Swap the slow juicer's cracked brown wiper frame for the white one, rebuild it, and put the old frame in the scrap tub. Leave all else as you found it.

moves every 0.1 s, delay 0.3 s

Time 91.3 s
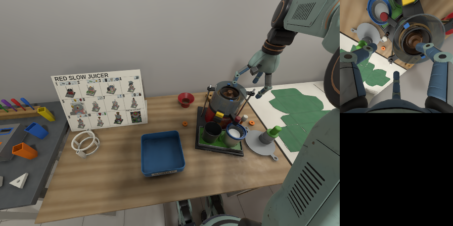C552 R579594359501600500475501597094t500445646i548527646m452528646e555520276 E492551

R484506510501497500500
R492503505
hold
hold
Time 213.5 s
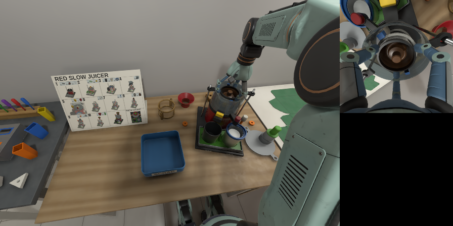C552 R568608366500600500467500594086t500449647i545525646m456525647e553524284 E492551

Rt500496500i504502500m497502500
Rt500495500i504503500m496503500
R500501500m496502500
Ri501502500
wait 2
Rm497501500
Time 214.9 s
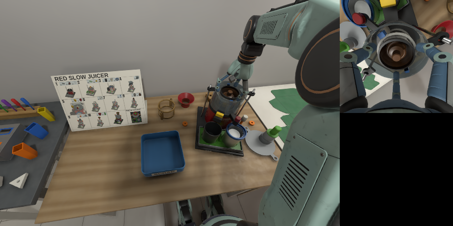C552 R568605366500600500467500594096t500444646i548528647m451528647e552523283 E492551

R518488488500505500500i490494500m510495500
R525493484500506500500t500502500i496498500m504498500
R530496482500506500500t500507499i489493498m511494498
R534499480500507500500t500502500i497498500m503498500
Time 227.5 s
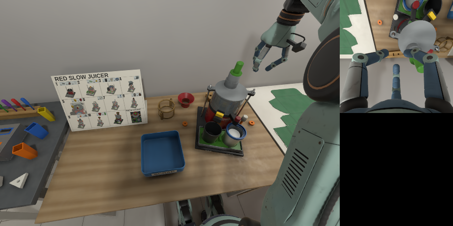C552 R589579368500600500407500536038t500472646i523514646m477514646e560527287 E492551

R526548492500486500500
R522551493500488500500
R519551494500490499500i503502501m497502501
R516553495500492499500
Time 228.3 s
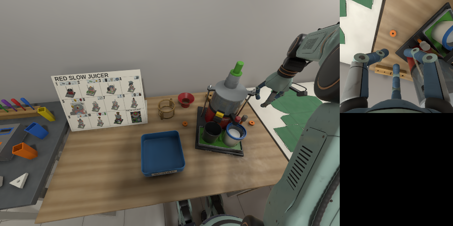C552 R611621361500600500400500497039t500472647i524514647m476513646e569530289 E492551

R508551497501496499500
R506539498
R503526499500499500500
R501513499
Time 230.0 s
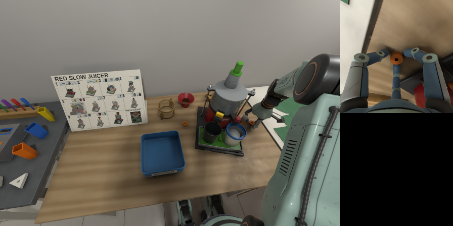C552 R615661359500600500401500488040t500472647i524514647m476514646e578545302 E492551

Rt500502499i497498499m503499499
Rt500505497i493496496m507496496
Rt500510494i487492492m513493492
Rt500513494i483491491m516491491
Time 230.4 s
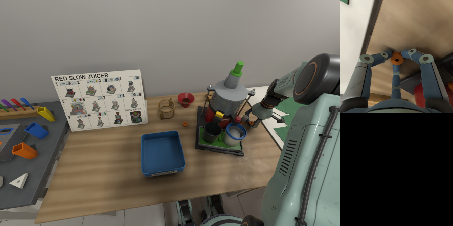C552 R615661359500600500401500488025t500481648i519511648m482510647e578545302 E492551

hold
hold
R500489500500499500500
R499476500
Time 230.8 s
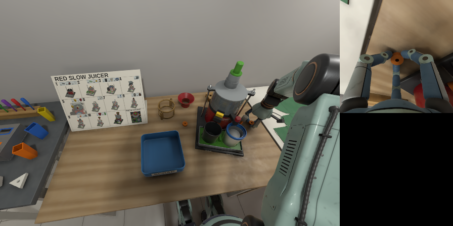C552 R615661359500600500401500488023t500481646i518510646m483510646e578545302 E492551

R497463500500497500500
R495454501500495500500
R493449501500493500500
R493449500500493500500
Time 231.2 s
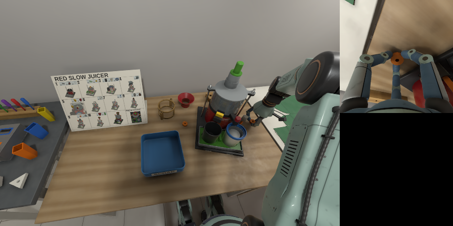C552 R615656359500600500401500487023t500482646i518510646m483510646e576542300 E492551

R493449500500493500500
R493449501499493500500
R493449501499493500500
R493448501500493501500
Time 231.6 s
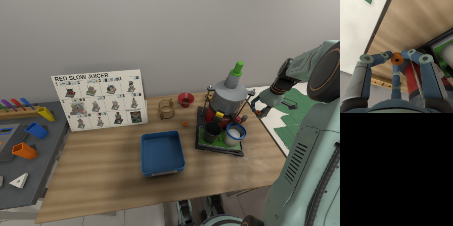C552 R613635359500600501402500478023t500482646i518510646m483509646e571534293 E492551

R492453500500492501500
R491457501499491500500
R489465502499489500500
R487474502500487500500
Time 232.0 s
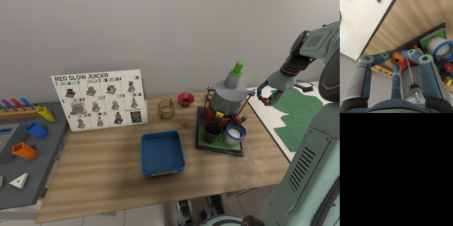C552 R610613360500600500405500468023t500482646i518510646m483509646e567528287 E492551

R484484501500484500500
R481491501500481500500
R476497503500477500500
R474499503500474501500
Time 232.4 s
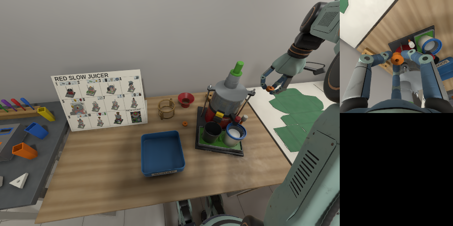C552 R605597360500600500412500453023t500482646i518510646m483509646e564525284 E492551

R478500502500478501500
R485500502500485500500
R492500501500492500500
hold
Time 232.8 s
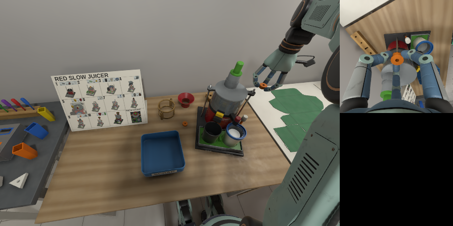C552 R595595361500600500433500426023t500482646i518510646m483509646e560523282 E492551

hold
hold
R500502501
R500504501
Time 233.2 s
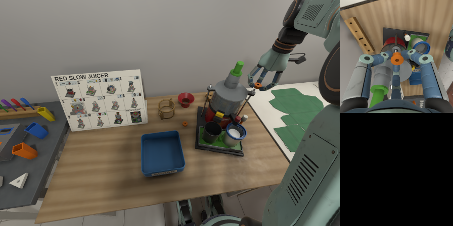C552 R591595362500600500444500417023t500482646i518510646m483509646e559523281 E492551

R500505501
R500505501
R500505501i484491491m515493492
R500505501
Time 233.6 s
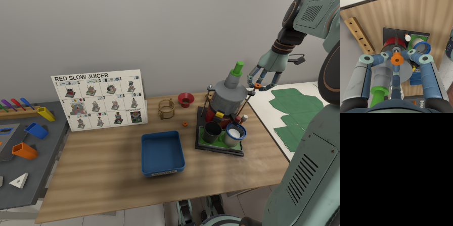C552 R591596362500600500444500417023t500482646i518510646m483509646e559523281 E492551

R500505501
R500505500
R500504500
R500504500
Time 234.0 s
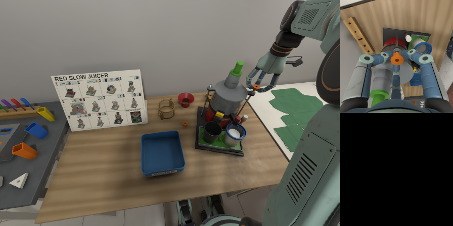C552 R591598362500600500444500417023t500482646i517510646m483510646e559523282 E492551

R500505500
R500506500
R500504500
hold
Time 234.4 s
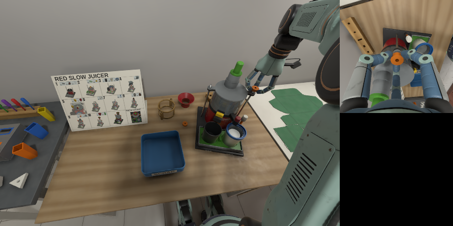C552 R591600363500600500444500417023t500482646i517510646m483510646e559524282 E492551

hold
R500501500500521500500
R500501500500541500500
R500501500500549500500
R500501500500550500500
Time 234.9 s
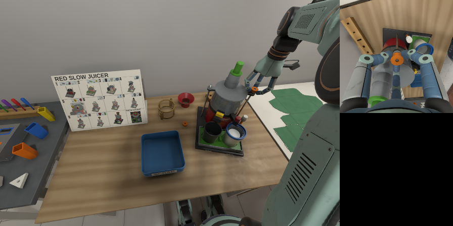C552 R591601363500600500444500417023t500482646i517510646m483510646e559524283 E492551

R500501500500550500500
R500501501500550501500i483494492m514491493
R500501501500550501500
R500501501500549500500
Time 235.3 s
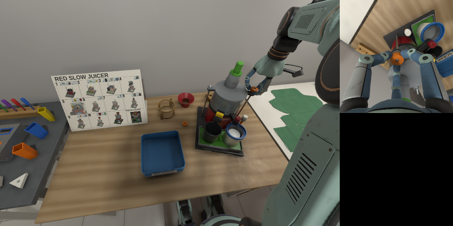C552 R591601362500600500405500469023t500482646i518509646m484511645e559524283 E492551

R499501501500550500500m513490493
R499501501500551500500
R500501502500551500500
R500501502500551500500i482495491m513491493
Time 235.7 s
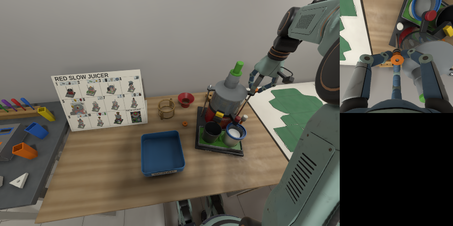C552 R591601362500600500409500541023t500482646i519509646m484511645e559524283 E492551

R500501502501551501500
R500501502501550501500
R501501502500550500500
R501501502500547500500t500509496i487496495m510494496
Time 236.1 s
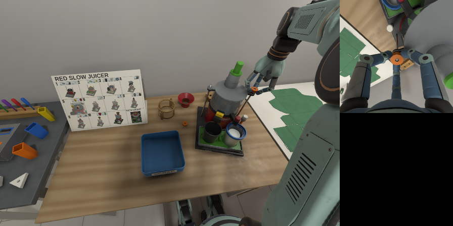C552 R591601362500600499461501592023t500481646i518509646m484510645e559524283 E492551

R501501502500530500500t500503499i495499499m503498499
R501501502500508500500t500499500i501501500m499501500
R501501501500480500500t500497500i503502500m498502500
R501501500501457500500t500496500i504503500m496503500
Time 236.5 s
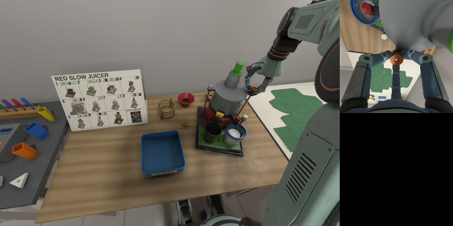C552 R591601362500600500532500595023t500481646i518509646m483509646e559524283 E492551

R500501500501447500500t500494499i506504500m494504500
R500500499500444500500t500495500i504503501m496503501
R500500500500444500500i502502501
R500500500500444500500
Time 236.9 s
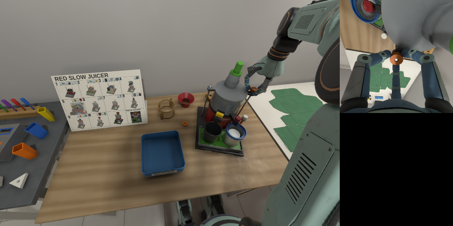C552 R591601362500600500509500600029t500477647i521511646m481511646e559524282 E492551

R500500500500445499500
R500500500500445499500
R500500500500444500500
R500500500500444500500
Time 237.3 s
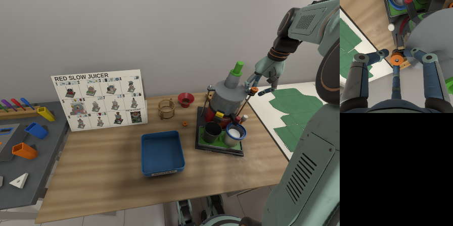C552 R591601362500600500432500573039t500472647i524513647m477513647e559524282 E492551

R500500500500444500500
R499500500500444500500
R500500500500445500500
R500500500500449500500t500506500i494497500m505497500
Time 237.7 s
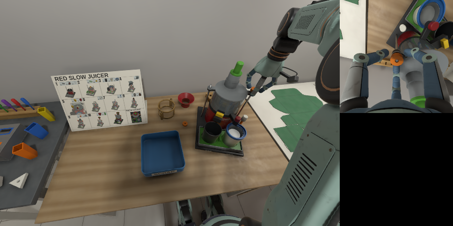C552 R591601362500600500400500499039t500472647i524513647m477514647e559523282 E492551

R500500500501467500500t500512500i489494500m511494500
R500500500501491500500t500512500i488494500m511494500
R500500500500521500500t500502500i496498499m503498499
R500500500499544500500t500504497i492496495m508495495
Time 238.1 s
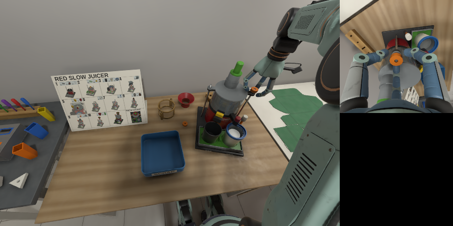C552 R591601362500600500433500426037t500473647i524513647m477513647e559524282 E492551

R500501500500554500500t500509494i485493491m514491491
R500500500500556500500t500512493i483492490m516490490
R500499500500556500500t500511495
R501499500500557500500
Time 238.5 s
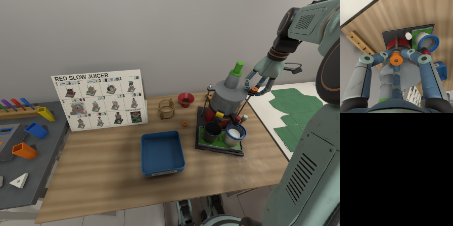C552 R591601362500600500418500443025t500480647i518510648m482511647e559523282 E492551

R501499500500557500500
R501499500500556500500
R501499500500555500500
R501499500500556501500m514489492
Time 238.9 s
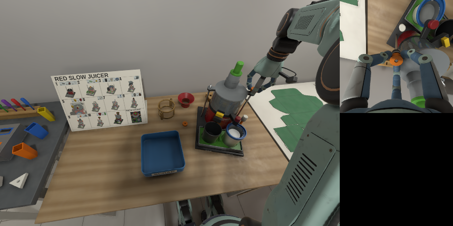C552 R590602362500600500403500523023t500481646i518509646m483511646e559523282 E492551

R501499500500556501500i480497491
R501499500500557500500
R501499500500556500500i481498492m513488492
R501499500500552500500t500507497i487496494m510491494
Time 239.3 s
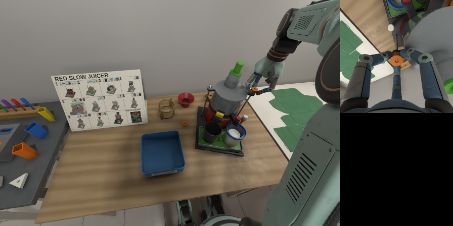C552 R591602362500600500451500587023t500481646i519506646m484511646e559524282 E492551

R501499500500532500500t500503499i495499498m504497498
R501499500500512500500t500499500i501500500m500501500
Rt500497500i503502500m498502500
Rt500495500i504503500m496503500
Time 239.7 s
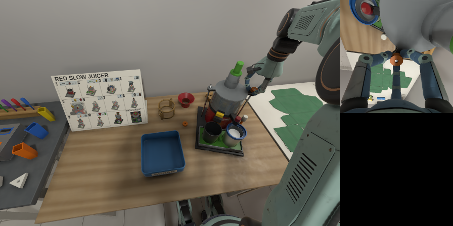C552 R590602362500600500531500595023t500481646i518508646m483510646e559523282 E492551

Rt500493500i504505500m494503500
Rt500495500i503505500m495502500
hold
R500500500500492500500i500502500m499500500
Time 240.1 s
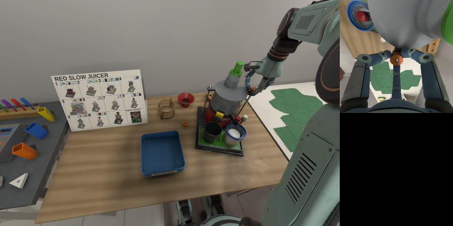C552 R591602362500600500541500591029t500478646i522508646m481512646e559523282 E492551

R500500500500470499500
R500500500500452499500
R500500500500446500500
R500500500500445500500
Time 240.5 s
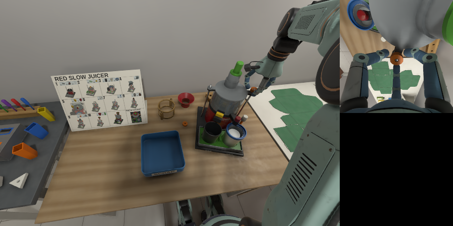C552 R591602362500600500537500593039t500473646i524513646m476514646e559523282 E492551

R500500500500445500500
R500500500500444500500
R500500500500443500500
R500500500500444500500
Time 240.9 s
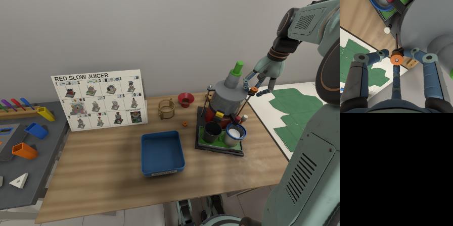C552 R591602362500600500462500593039t500473646i524514646m476514646e559523282 E492551

R500500500500445499500
R500500500500445499500
R500500500500444500500
R500500500500444500500
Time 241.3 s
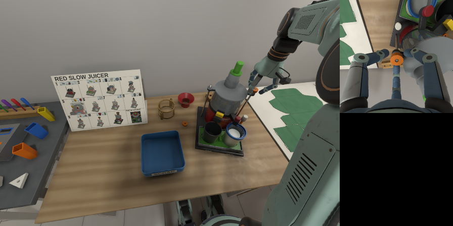C552 R591601362500600500406500533039t500473646i524514646m476514646e559523282 E492551

R500500500500444500500
R500500500500452500500t500508500i492496500m508495500
R500500500500473500500t500511500i490494500m510494500
R500500500500500500500t500511500i490494500m510494500
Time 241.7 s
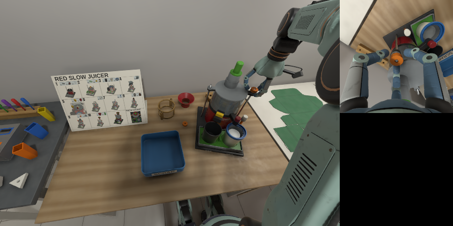C552 R591602362500600500412500453039t500473646i524514646m476514646e559523282 E492551

R500500500500529500500t500499500i499500499m502499499
R500501500500548500500t500503497i495498496m507495495
R500501499500555500500t500508495i488495493m512491492
R500500500500556500500t500511494i485493492m515489491
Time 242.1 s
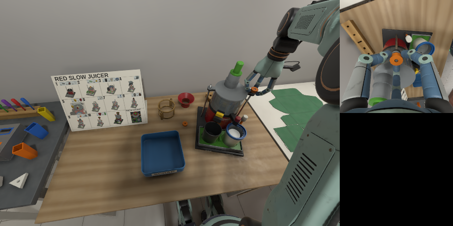C552 R591601362500600500437500422025t500480647i518510647m482511648e559523282 E492551

R501500500500556500500i486493493m514490492
R501499500500556500500
R500499499500555500500t500509496
R500499500500556500500
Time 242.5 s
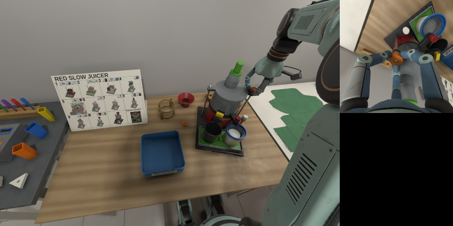C552 R590602362500600500401500488024t500480645i517509646m483511646e559523282 E492551

R500499500500556501500
R501499500500556501500
R501499499500557500500
R500499500500556500500
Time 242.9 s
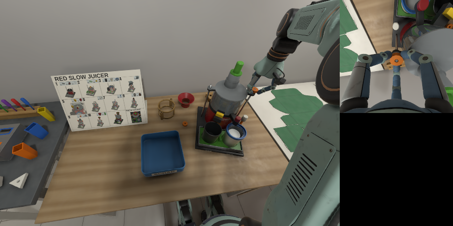C552 R590602362500600500425500566023t500481645i517509646m483511646e559523282 E492551

R500499500500555500500
R501499500500548500500t500506498i491496496m508494496
R500499500500526500500t500501500i498499500m501499500
R500499499500500500500t500499500i501501500m498501500
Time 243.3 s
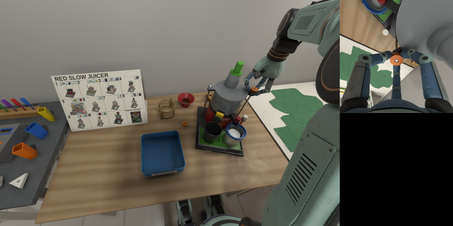C552 R591602362500600500498500600023t500480645i517509646m483511646e559523282 E492551

R500500499500471500500t500497500i503502500m497502500
R500500500500452500500t500496499i503502499m497502499
R500500500500445500500t500497500
R500500500500444500500
